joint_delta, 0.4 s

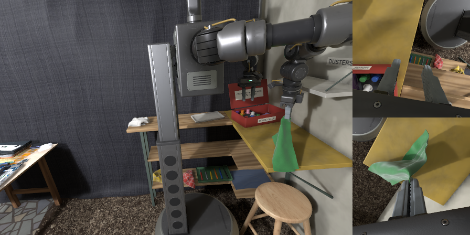R joints 97 27 -109 126 -65 -12 51, 433 -141 222, 12 15 -98, 69 70 19, 2. L joints 103 10 -109 134 -69 -2 120, 349 98 246, 0 0 -100, -100 3 0, 36. Torso joints 836. Base. Camera -72 -891 548, 0 93 -36, 100 -4 -8

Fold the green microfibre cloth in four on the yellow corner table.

R568450523497459593722499 L499500499499500499500500 T501 B500500500
